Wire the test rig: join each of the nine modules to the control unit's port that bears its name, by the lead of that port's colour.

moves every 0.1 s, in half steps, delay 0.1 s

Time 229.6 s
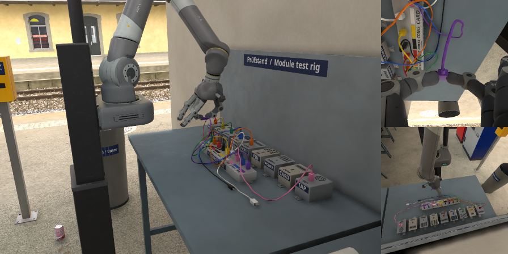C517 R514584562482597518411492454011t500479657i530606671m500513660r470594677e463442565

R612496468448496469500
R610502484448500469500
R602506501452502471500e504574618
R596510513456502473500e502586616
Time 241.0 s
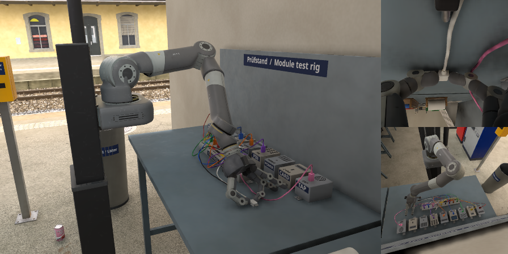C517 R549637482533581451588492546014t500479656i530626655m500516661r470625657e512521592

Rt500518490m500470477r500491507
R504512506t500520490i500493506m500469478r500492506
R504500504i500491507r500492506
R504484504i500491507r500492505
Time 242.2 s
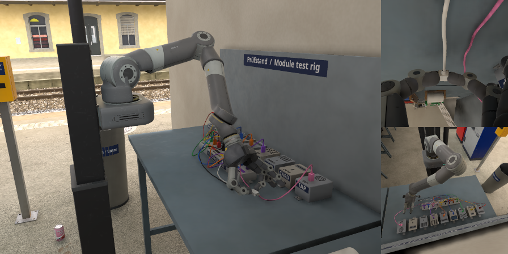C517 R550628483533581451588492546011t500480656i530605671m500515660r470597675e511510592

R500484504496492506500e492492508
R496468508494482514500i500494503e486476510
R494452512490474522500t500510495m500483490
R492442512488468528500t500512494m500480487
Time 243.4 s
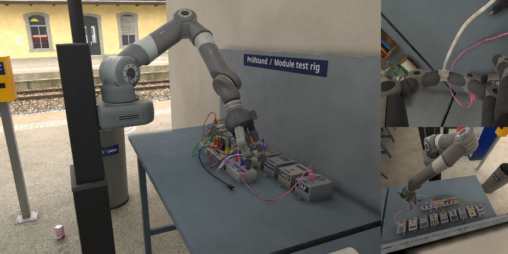C517 R548598491523583449531544584011t500480656i530594677m500515660r470594676e493487600

R510456526482460532500
R516460528482460534500
R522464532480462534500
R526468532480462532500
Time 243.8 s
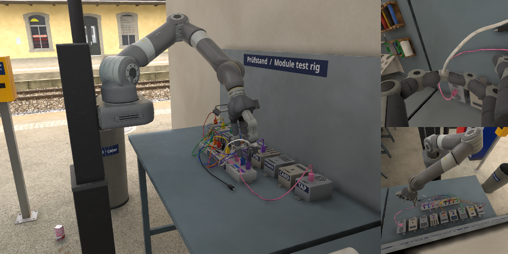C517 R550588497519581444492558581011t500480656i530594677m500515660r470594676e485491609

R534474532480462532500
R540480529480462532500
R546490527482462532500
R548496527482462532500
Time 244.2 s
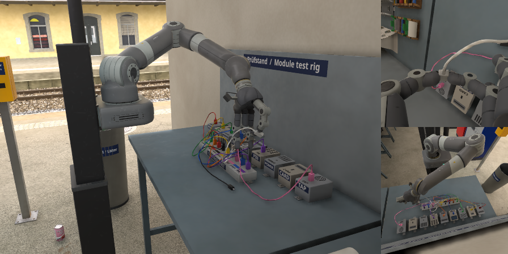C517 R557582504517576437455563563011t500480656i530594677m500515660r470594676e481498615

R550502523480462532500
R552506521480462532500
R554512519480462534500
R556516517480462534500t500521488m500466476
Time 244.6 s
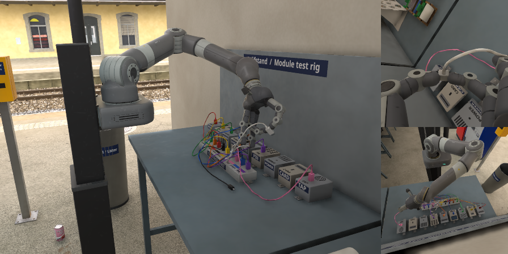C517 R567582509518571432427556540011t500480656i530594677m500515660r470594676e483505617

R556520517482462532500
R554524517482464532500
R552534517482464534500t500522487m500465474
R550544515480462534500
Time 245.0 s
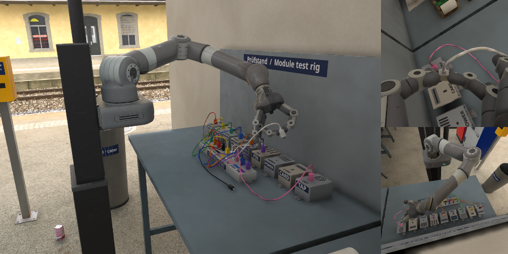C517 R581586513520564426406535505011t500481657i530594677m500515660r470594676e487513616

R542556513480462534500
R534568510482464534500
R522580506488474524500
R512586502494484514500
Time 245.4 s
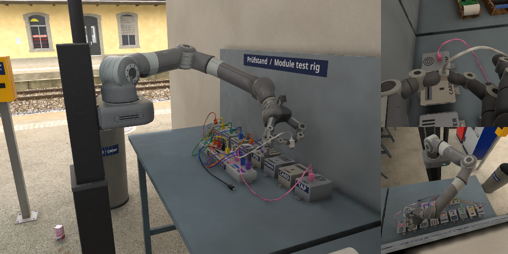C517 R590598516524559423404506474011t500481657i530594677m500515661r470594676e492524614

R504574500498492506500
R500552500
R500526502
Rt500519489i500499500m500468478r500498501
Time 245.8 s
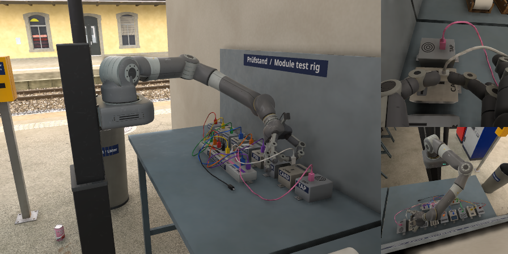C517 R592614516526558423405499467011t500481657i530594677m500515661r470594676e494535612

R500500500t500516491i500495502m500473482r500494502
Rt500513494i500494502m500477487r500493503e506492496
Rt500510495i500497501m500481489r500497501
Ri500501499r500501499
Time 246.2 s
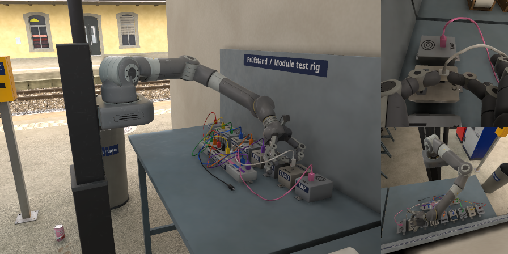C517 R592615516526559423406499467011t500481657i530590678m500515661r470590678e495535612

Ri500504499r500504498
hold
hold
Ri500501499r500502499
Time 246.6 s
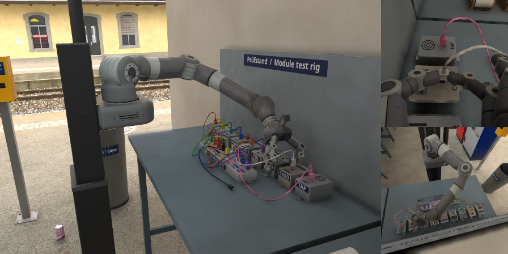C517 R592615516526559423406499467011t500481658i530592677m500515661r470591677e495534612

R500502500498498502500
R502504502
R502506504498498502500
R500506502
R500506500
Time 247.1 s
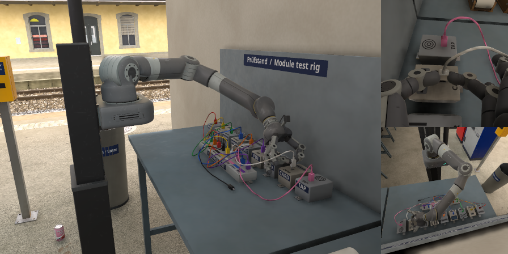C517 R592616516526558423406498466011t500481658i530594677m500515661r470593676e495535612

R500506500
hold
R500502500
hold
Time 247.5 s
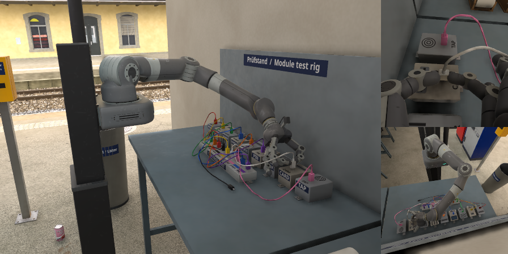C517 R592617516526558423406497466011t500481658i530594676m500515661r470593676e495536612

hold
R500502500
R500506500
R500508500t500512494i500501500m500479488r500501500
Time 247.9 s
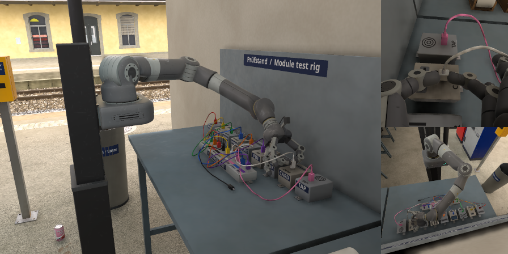C517 R592617517526558423406497466011t500481658i530594676m500515661r470593676e495536612

Rt500514492m500476485
R500508498t500516491m500473482
Rt500518490m500470480
Rt500520488m500467476
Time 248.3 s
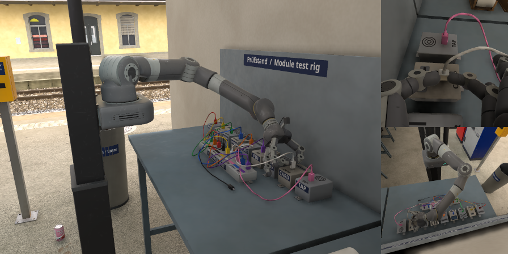C517 R593618517527558423406498466011t500481657i530595676m500515661r470595676e495537612

Rt500522486m500465473
hold
R498510498
R498516498
R498520498
R498522498
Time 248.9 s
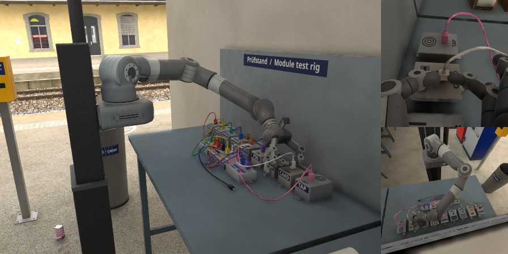C517 R593618517527558423406498466011t500481657i530595676m500515661r470595676e495538612

R498526498
R500524496
R498522496
hold
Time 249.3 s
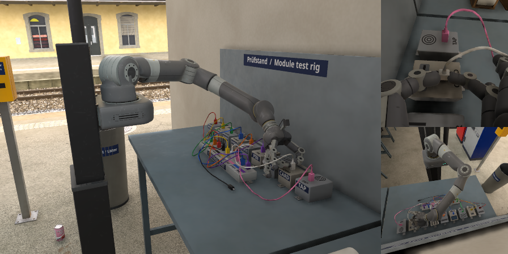C517 R593620517527558423406498466011t500481657i530595676m500515661r470595676e495539612

hold
R498510496t500519489i500503499m500468477r500503499
R498502496t500509495i500514492m500483489r500514493
R498500496498500502500t500496500i500523486m500503497r500521487
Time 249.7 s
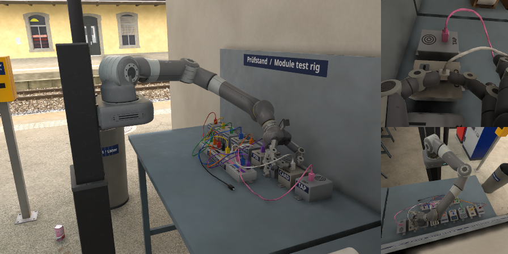C517 R592620517527558423406498466011t500481657i530595676m500515661r470595676e495538612

Rt500491502i500519488m500511500r500524484
Rt500491502i500516489m500512500r500517487
R500496500500500500500t500491502i500511491m500510501r500510492
R496480512502500498500t500497500i500508493m500503500r500505496
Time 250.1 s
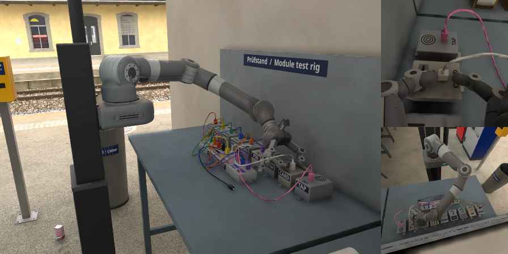C517 R592620517526558423406497466028t500473658i530620661m500524660r470621660e494539612

R492464526508500496500i500505495
R490456526524500488500t500501499i500506494m500499500
R490456516538500481500t500501500i500505495e498382496
R494462506542500479500e504378480
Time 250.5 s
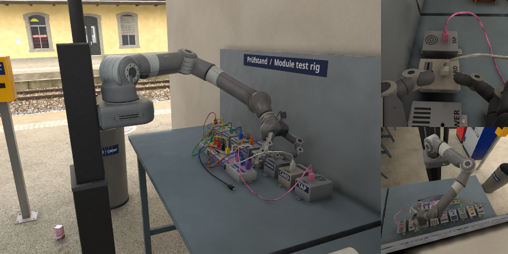C517 R591612521531565431406508466031t500472658i530623659m500526660r470625657e492528614

R496470504540500481500e513378462
R496472504534500482500i500505495e515378448
R496474502528500486500i500506494e513390442
R498476502524500488500i500504496e513400434
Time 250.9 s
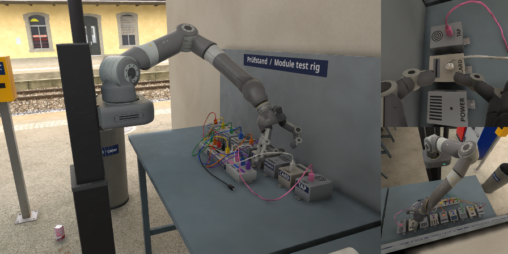C517 R590606523542576451409531472030t500472658i530623658m500526660r470625657e494501607

R498476502524500490500i500504496e513396418
R498472502524500490500e509396406
R494448502524506494500i500503497e487422444
R492426504526512498500i500502498e466450486
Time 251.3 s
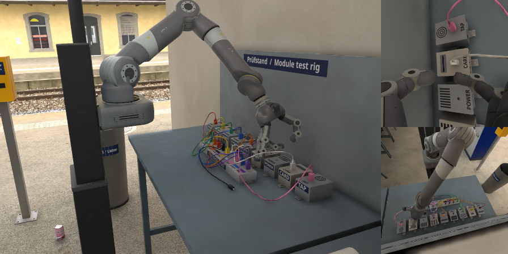C517 R590599524548580464412543480030t500472658i530624658m500526660r470625657e496479590

R490438506532520500500e474464488
R490460500540530501500i500503497
R488474490546534501500i500503497
R480482490546532503500
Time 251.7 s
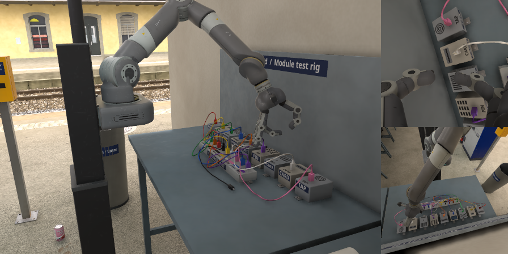C517 R587587525544587479412546508030t500472658i530623658m500526660r470625657e491469585

R472488490546532501500
R466494488546532499500
R454506481544530497500
R444516477538522495500
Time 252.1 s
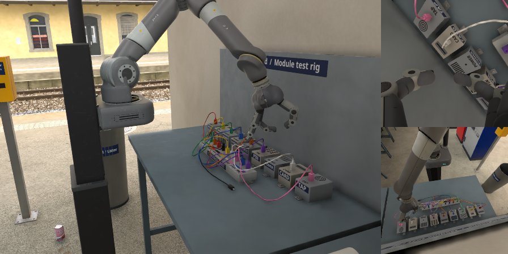C517 R581585523542591499419538545030t500472658i530623658m500526660r470625657e491460570

R444522481512500490500e496486472
R450526485482478490500e498508530
R458526493466466492500e497518554
R468522494462464491500e497522558
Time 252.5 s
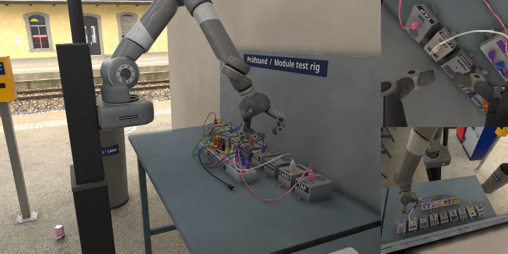C517 R569590519548588503419542541030t500472658i530623658m500526660r470625657e490456564

R472520492460462491500e499530566
R476520494460462493500e501542576
R478522498458462495500
R478524496458462495500
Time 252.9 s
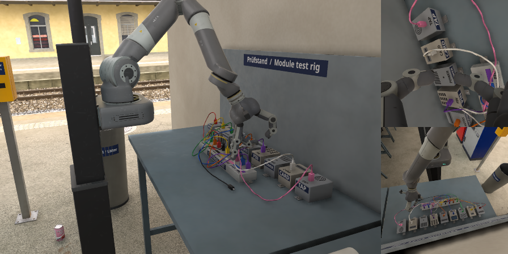C517 R563594517553584492416554502030t500472658i530623658m500526660r470625657e490463578

R474534492466468496500
R466550490476478496500
R466556488486488498500
R474552490
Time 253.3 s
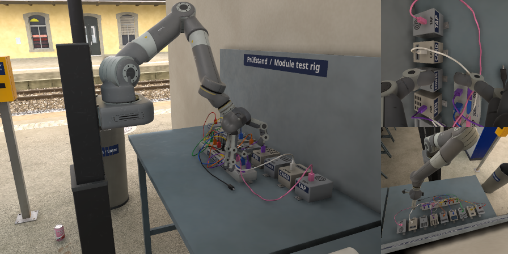C517 R558602516558580485419553474030t500472658i530623658m500526660r470625657e493480595

R484534494
R494514498
hold
hold
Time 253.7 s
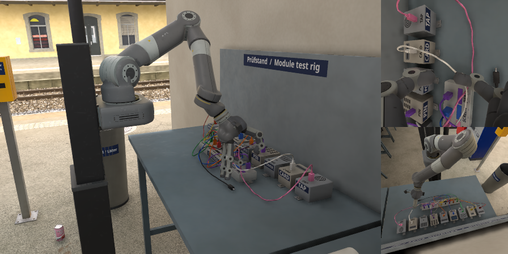C517 R554609514558580485420553471030t500472658i530623658m500526660r470625657e497489597

R518516510500498498500
R534530516
R526534512
R508528504
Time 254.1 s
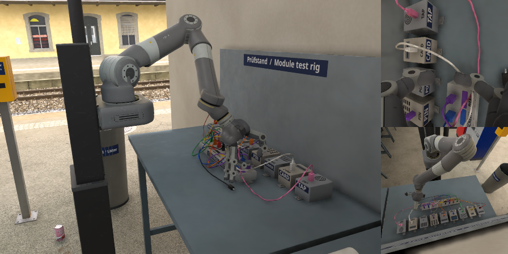C517 R559614517559579485421553470030t500472658i530623658m500526660r470625657e498492598

R498522500
R498520500502500500500
hold
hold
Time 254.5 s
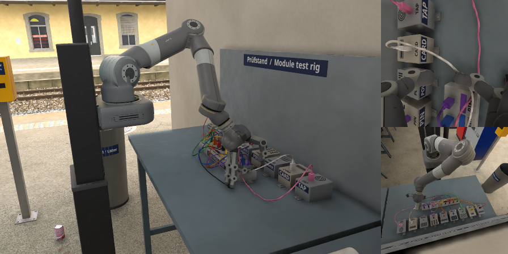C517 R559618517558580486420553471030t500472658i530623658m500526660r470625656e501497599

hold
R500502500
R502502498
R506502488
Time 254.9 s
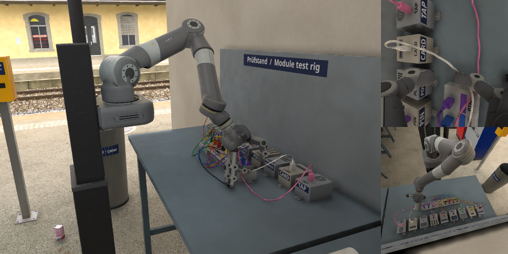C517 R559619517558580486420553471030t500472658i530623658m500526660r470625657e501497598

R512502478
R519502464r500499501
R525500456
R523500458
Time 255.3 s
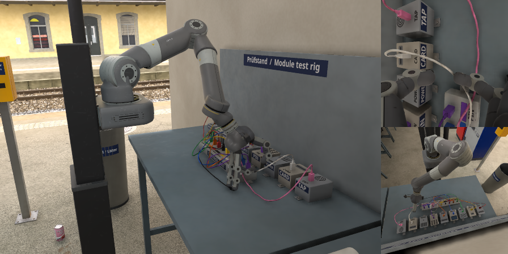C517 R562619511558580486420552471030t500472658i530623658m500526660r470627655e504498595

R516500468r500498501
R508490484
R500476494r500497502
R482460494r500498502
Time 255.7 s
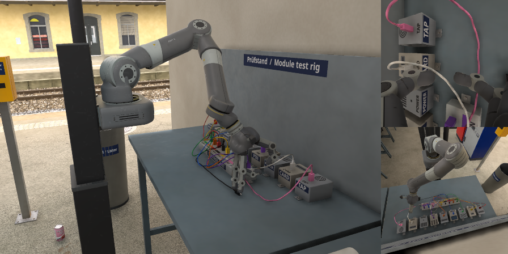C517 R564618506558580486420553471030t500472658i530623658m500526660r470625656e508498590

R466450492r500500501
R474468494
R492490496
hold
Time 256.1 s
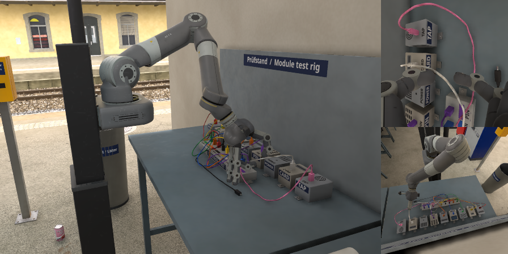C517 R559609505559580486421554471030t500472658i530623658m500526660r470625657e505491590

hold
hold
R488482498498500502500t500504499i500502498m500496500
R476468496492498504500t500505498i500500499m500492497r500499501
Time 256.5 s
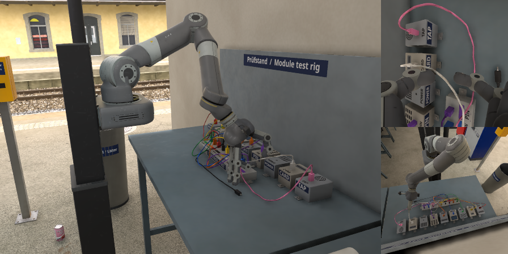C517 R559609505559580486421554471030t500472658i530623658m500526660r470624657e505491589

R464474493478494514500t500503500i500502498m500497500r500500499
R456492493466490524500t500506497i500501499m500491496r500499501
R458504495458488527500t500512494i500499500m500481490r500496503
R460514495454488527500t500501500i500504496m500498500r500502498
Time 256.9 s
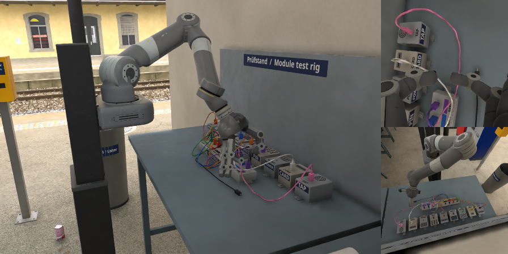C517 R551605503550583473417536457017t500477656i530620661m500518657r470622660e497491598

R464524495454488529500t500497502i500505496m500508504r500503497
R468536496454488529500t500494504m500513507
R470556496464490521500
R468572496476494514500
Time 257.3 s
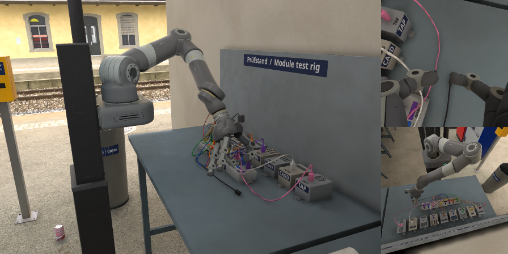C517 R543611502536579450418501442020t500477658i530623659m500520659r470624657e486506614

R472570496488498508500i500501499
R480554496i500501499
R490530498
hold
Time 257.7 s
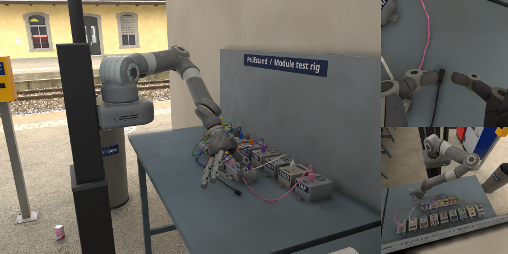C517 R537624501533576444419492441022t500476658i530624657m500521660r470624657e483524620

hold
hold
R500514500500512500500
R502530500498522500500
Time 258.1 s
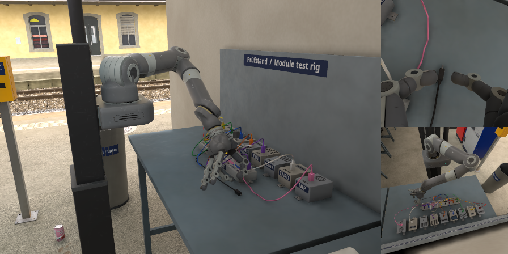C517 R537625500532576444419492442022t500476658i530625657m500521660r470624657e483526620

R504534500498526502500
R506532502500526502500
R506530500500516500500
R504530498
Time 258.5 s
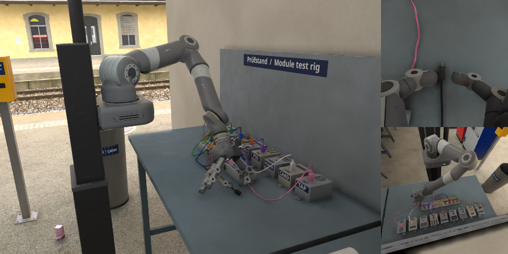C517 R538632501521576439409492459022t500476658i530625657m500522660r470624657e494514611

R498526500
R500520500
R500514498
R498514498
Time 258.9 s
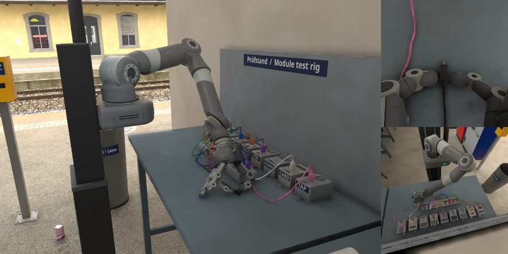C517 R538637500520576438409491459022t500477657i530625657m500522660r470626656e496517610

hold
Rr500498502
hold
Rt500499502r500497503
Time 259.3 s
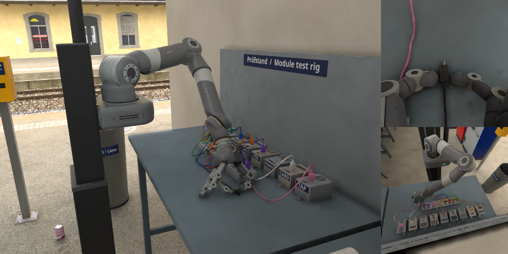C517 R538637500520576438409491459021t500477656i530625657m500522660r470627655e497517609

Rt500502502m500496500
Rt500503501m500495500r500498502
Rm500495500
Rt500503501m500495500
Rm500495500
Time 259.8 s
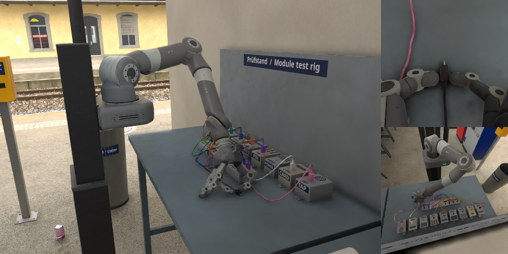C517 R538637500520576438409491459015t500479656i530625657m500517660r470627655e497516609

Rt500502502m500495500
Rt500503502m500499500
Rt500506498i500497503m500488493r500496504
Rt500514493i500493506m500475484r500493506
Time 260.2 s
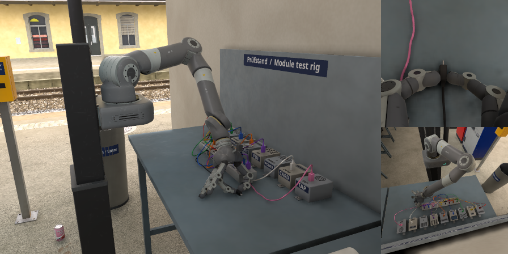C517 R538637500520576438409491459010t500481657i530625657m500514661r470627655e497516609

Rt500520488i500493506m500467475r500492507
R498510500i500492506m500468476r500491507
R500498500t500520488i500492506m500468476r500493506
R500482500i500492506r500493506
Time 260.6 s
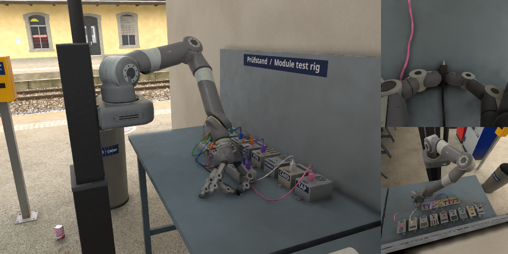C517 R538637500519576438409490460006t500482656i530616664m500512659r470625657e498515608

R500458500t500520488i500492505m500467475r500493506
R498442502i500492505m500468477r500492506
R500458502t500516491i500492505m500472481r500492506
Rt500513493i500492505m500477485r500492506
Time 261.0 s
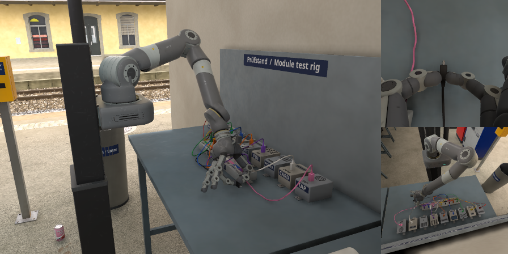C517 R538628500521576439409492459006t500483657i530607670m500512660r470616664e495507608

R502500498t500510495i500492505m500482489r500492505
Ri500494503m500482490r500492505
Ri500498501r500492505
Rt500510495r500492505
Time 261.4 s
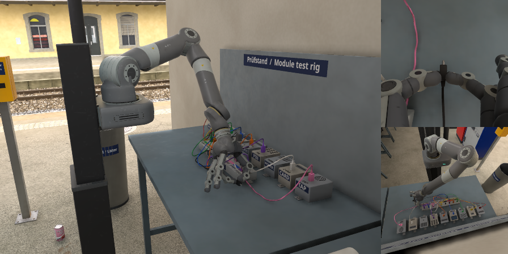C517 R538627500521576438409492459006t500482657i530599675m500512660r470607670e495506608

R496488500504500500500i500500499r500492504
R484466500512498504500
R478450498518498506500
R480446500522498506500t500511494i500497501m500481488r500497501e503392436
